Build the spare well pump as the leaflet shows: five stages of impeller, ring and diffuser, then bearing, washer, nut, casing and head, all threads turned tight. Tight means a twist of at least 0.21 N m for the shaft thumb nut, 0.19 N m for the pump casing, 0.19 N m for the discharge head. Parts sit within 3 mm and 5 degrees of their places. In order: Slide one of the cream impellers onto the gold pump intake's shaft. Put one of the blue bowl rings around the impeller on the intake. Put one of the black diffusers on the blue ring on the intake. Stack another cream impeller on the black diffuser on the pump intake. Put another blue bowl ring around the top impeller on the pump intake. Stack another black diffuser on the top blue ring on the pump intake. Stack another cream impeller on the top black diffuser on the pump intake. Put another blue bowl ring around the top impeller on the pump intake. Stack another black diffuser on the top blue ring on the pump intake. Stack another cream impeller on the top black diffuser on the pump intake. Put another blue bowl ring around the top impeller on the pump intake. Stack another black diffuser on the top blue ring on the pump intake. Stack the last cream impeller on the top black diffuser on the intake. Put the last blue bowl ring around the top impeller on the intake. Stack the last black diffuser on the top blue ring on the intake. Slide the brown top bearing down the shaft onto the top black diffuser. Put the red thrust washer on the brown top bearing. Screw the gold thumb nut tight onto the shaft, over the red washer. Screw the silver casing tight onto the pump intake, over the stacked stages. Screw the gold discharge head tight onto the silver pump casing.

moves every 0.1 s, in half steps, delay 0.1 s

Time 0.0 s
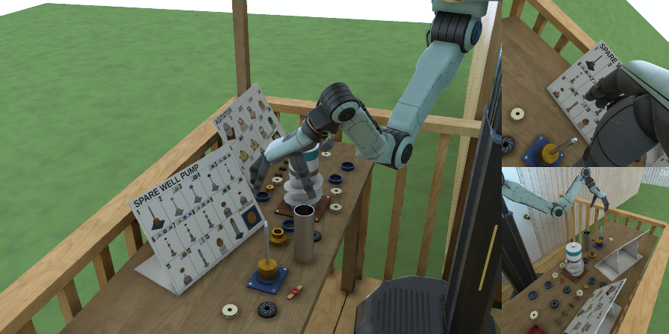C530 R516662499500600500403500526115t519487648i527625649m505626650r484626645e591660543

hold
Rm500498500
Ri497500500m500477498r500488501
Ri495500500m501448482r500451492
Ri493500499m502437455r502431465
Rm502456451r503443438
Rm502482466r504475447
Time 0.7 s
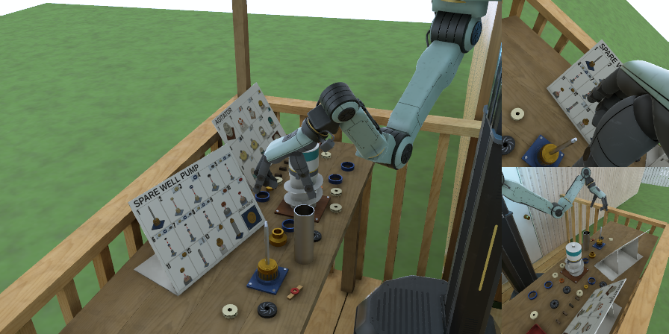C530 R516662499500600500403500526091t519487648i522623649m506571628r483574634e591660543

Rm501496487r501495472
Rm500498492
Ri500501500m500500494
R498496500500496500500t500503501i500497500m500500496
R498492498500490500500t500507501i500493500
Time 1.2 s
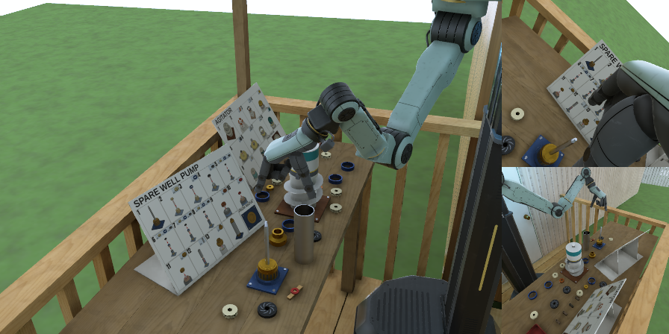C530 R516662499500600500403500526081t520487648i520621650m508553590r487548580e591659544

R489486514498482504500t500510501i500491500
R478482537496476506500t500510500i500491500
R469486567494480510500t500510500i500491500
R466498591491492512500t500510500i500490498
R468508603489504514500t500510500i500489492
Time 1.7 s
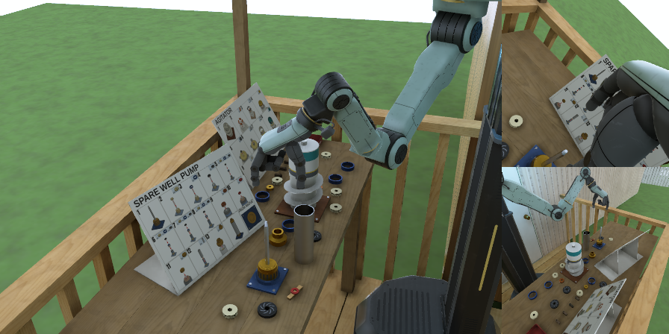C530 R511658506496600497401496511060t520501649i520607650m508553590r487548580e589663550

R470510603491512514500t500510495i501490486
R474512603491512512500t500511488i502491484
R477514605491510514500t501510484i501497492
R485516607493506514500t501505489i501497495
R491516608493504512500t501505491
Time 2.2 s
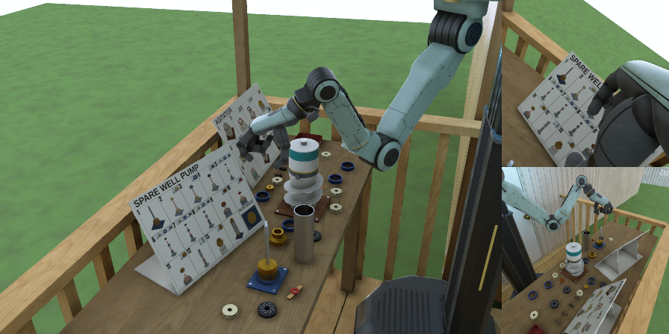C530 R502661537481598488403484519033t521520635i522591633m508553590r487548580e592678572

R497516608491502512500t500502499i500498499r500500499
R503516608491498514500t500506499i500495499m500500497r500500497
R509516608493492512500t501501498i500500499m500499500r500501500
R517516609491490512500m500500501r500500501
R525516607492490510500i500503500
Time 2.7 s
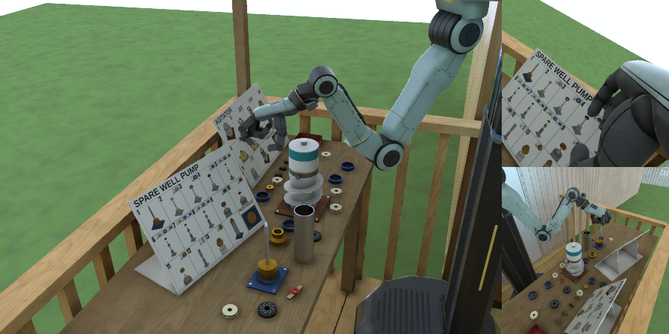C530 R502665564472594481405475518025t521525630i522586630m508552588r487548578e600686589

R534516604492488508500t500499500
R542514598492488504500
R550512594492492500500
R558512589494494496500
R567510583494494494500
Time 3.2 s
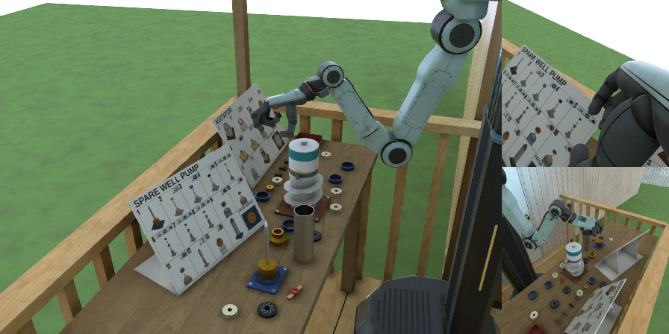C530 R514669594469590470405471511028t522524629i522589630m508553590r487548580e616694607

R575508575494496490500
R581508570497496486500
R583508564497498484500
R586508560497498482500
R586518554497498482500
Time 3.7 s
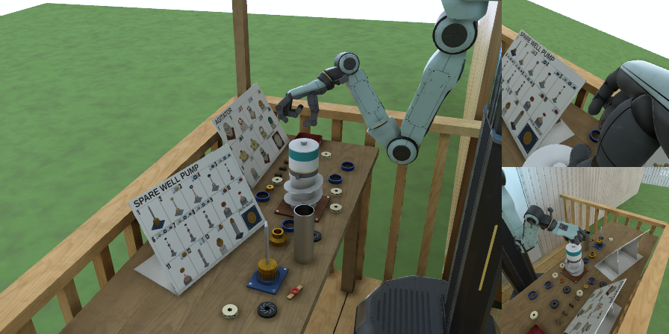C530 R533671612477591465403479509028t522524629i522589630m508553590r487548580e623695612

R586532550499498482500
R580552541499496482500
R571570531499494484500
R557586522499492486500
R547594516499492488500
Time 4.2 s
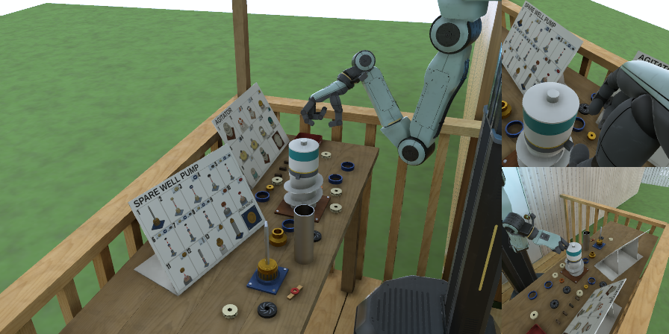C530 R558684625491592462400493505028t522524629i522589630m508553590r487548580e639698609

R538600510500492490500
R530604503500492494500
R524606497500492496500
R518606495502492496500
R514606493502492496500
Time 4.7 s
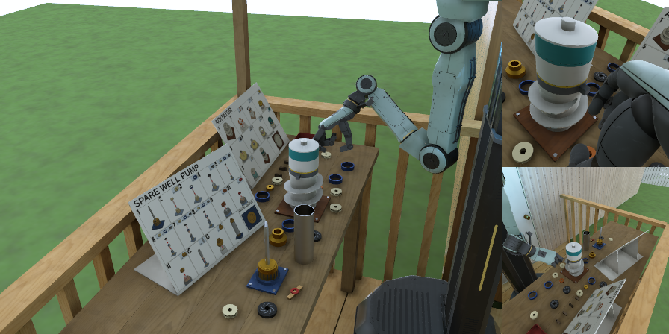C530 R566709626499592460400498498028t522524629i522589630m508553590r487548580e649698598

R510602490502492498500
R508586492502494500500
R504562496
R502534498
hold
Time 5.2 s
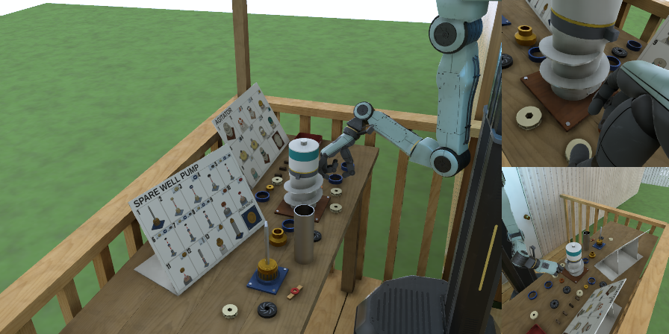C530 R569735624503592461400500492028t522524629i522589630m508553590r487548580e656697592

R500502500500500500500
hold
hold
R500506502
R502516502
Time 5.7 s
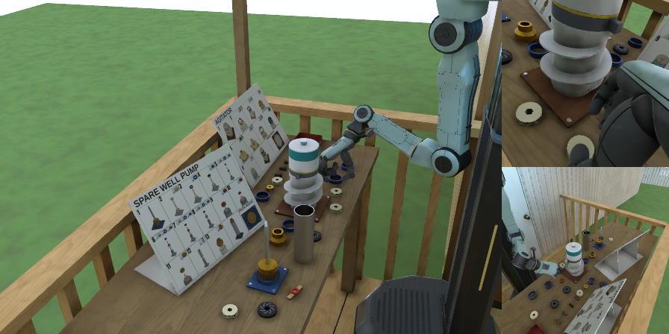C530 R569736624503592461400500492028t522524629i522589630m508553590r487548580e656697592

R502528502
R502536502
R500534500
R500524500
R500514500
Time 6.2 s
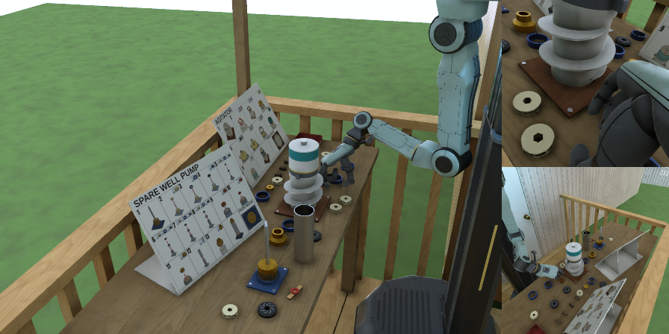C530 R570744625503592461400500492028t522524629i522589630m508553590r487548580e656697591

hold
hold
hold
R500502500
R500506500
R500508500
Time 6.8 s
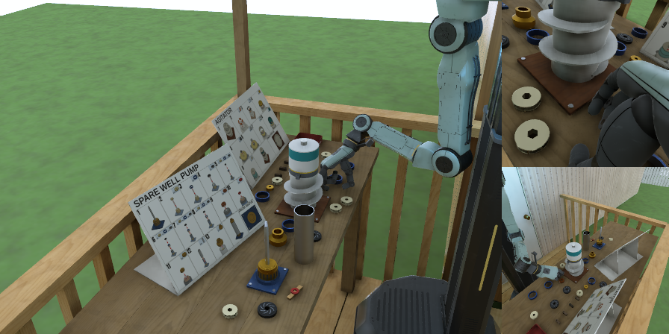C530 R570745625503592461400500492028t522524629i522589630m508553590r487548580e656697591

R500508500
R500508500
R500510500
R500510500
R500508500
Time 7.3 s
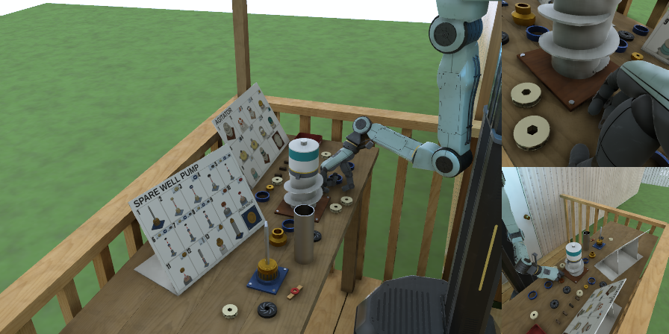C530 R570748625503592461400500492028t522524629i522589630m508553590r487548580e656697591

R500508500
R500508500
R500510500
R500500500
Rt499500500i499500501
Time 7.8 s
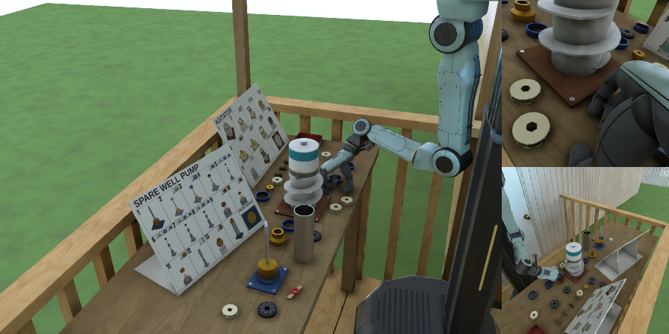C530 R570749625503592461400500492028t523524628i523589630m508553590r487548580e656697591

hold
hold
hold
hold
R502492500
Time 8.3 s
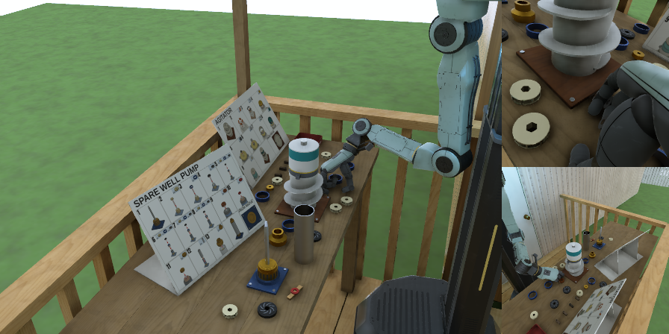C530 R570749625503592461400500492028t522524628i522589630m508553590r487548580e656697591

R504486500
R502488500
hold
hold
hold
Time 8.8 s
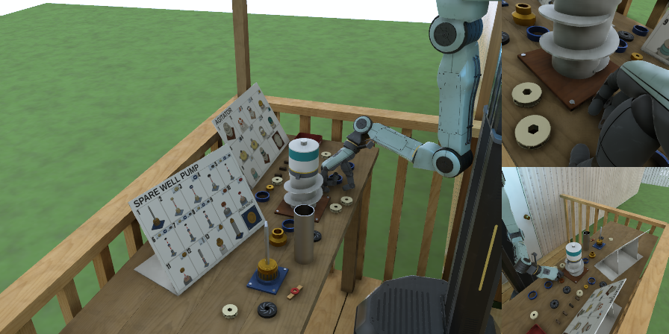C530 R570747625503592461400500492028t522524628i522589631m508553590r487548580e656697591

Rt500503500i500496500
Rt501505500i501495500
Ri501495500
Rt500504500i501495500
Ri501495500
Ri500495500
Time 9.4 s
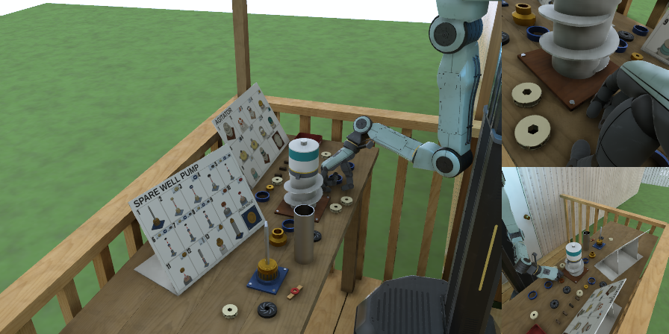C530 R570747625503592461400500492020t523529628i523583631m508553590r487548580e656697591

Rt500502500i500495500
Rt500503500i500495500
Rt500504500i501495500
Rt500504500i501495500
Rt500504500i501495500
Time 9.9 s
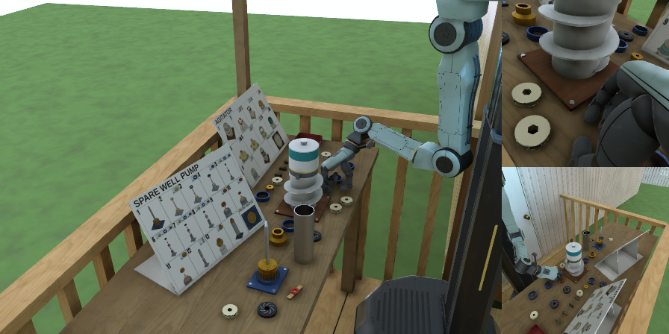C530 R570747625503592461400500492012t522533629i524575631m508553590r487548580e656697591

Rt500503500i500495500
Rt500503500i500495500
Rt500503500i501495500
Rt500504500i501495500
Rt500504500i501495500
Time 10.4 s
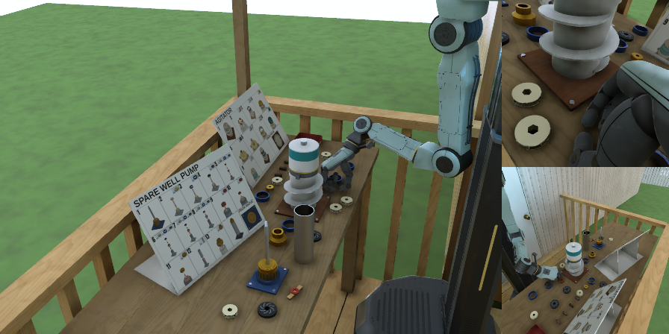C530 R570747625503592461400500492003t523538629i525567631m508553590r487548580e656697591

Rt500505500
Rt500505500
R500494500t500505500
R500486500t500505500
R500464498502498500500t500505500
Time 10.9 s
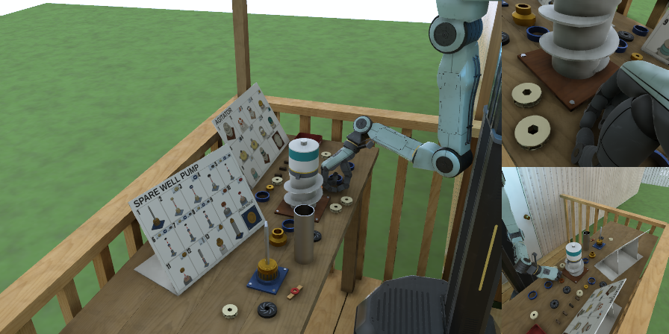C530 R570747625503592461400500492000t523545629i526563631m508553590r487548580e656697591

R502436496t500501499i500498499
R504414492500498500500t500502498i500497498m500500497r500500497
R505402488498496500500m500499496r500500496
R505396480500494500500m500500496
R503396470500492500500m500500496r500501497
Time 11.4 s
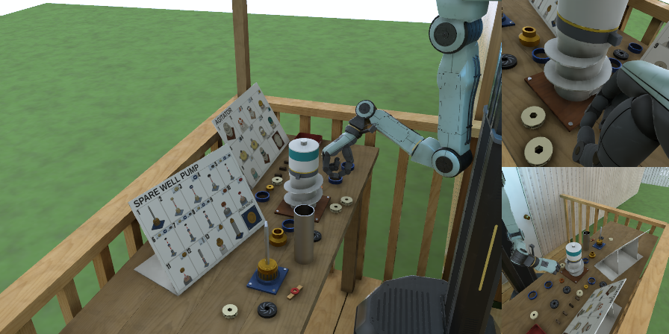C530 R571728623504592462400500490000t522547629i525562631m508552587r487548577e656697592

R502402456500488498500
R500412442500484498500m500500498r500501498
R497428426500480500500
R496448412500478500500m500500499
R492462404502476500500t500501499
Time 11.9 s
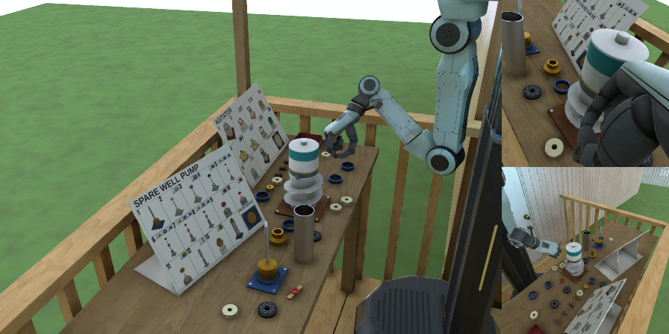C530 R571703610508593465402500478000t522547629i525562631m508553583r487550574e653698597

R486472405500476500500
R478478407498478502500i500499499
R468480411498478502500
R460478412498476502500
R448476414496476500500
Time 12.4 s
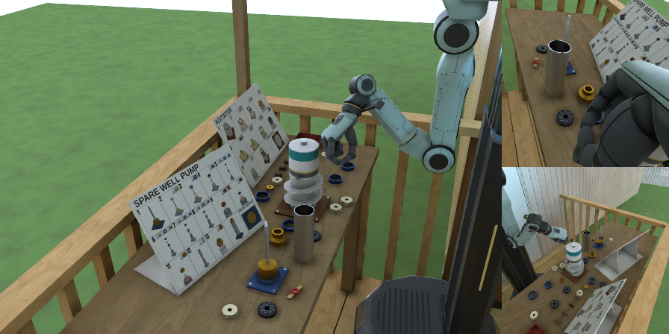C530 R567695584515594470409501458000t522547628i525562630m508553582r487550574e647698602

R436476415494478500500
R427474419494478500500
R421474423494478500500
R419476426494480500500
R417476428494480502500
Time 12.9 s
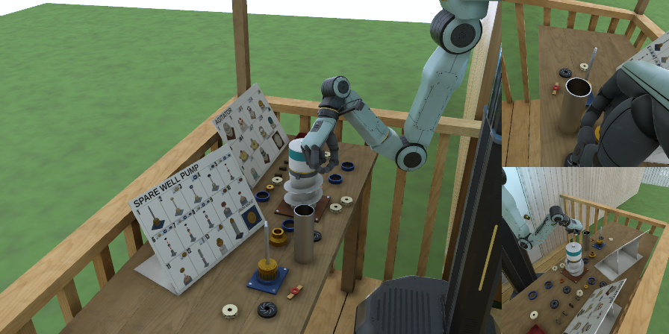C530 R550689562523593472421501439000t522547628i525563630m508553582r487550574e621695602

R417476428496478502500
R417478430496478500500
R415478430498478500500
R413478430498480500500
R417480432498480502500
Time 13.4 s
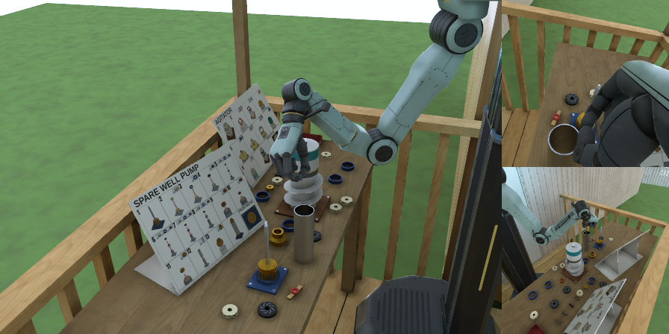C530 R526682541530592476437500422000t522547628i525563630m508553582r487550574e589680592

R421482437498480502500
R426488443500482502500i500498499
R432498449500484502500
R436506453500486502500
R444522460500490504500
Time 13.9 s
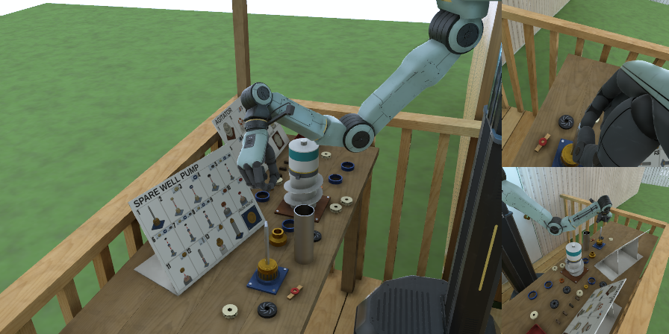C530 R506679526535592482452501412000t522547628i525562630m508553582r487550574e570662583

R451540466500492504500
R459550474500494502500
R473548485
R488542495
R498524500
